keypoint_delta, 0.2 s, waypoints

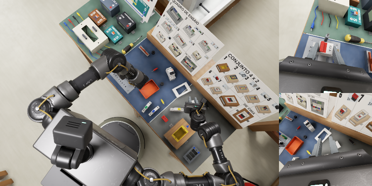R 318 1123 204, 11 71 70, 99 0 -15, 24. L -136 1252 451, -47 70 54, 75 0 67, 44. Base. Camera 2184, 0 98 21, 100 0 0

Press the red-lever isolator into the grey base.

R500499499500500500500500500 L499495500494502490511502506 B500500500
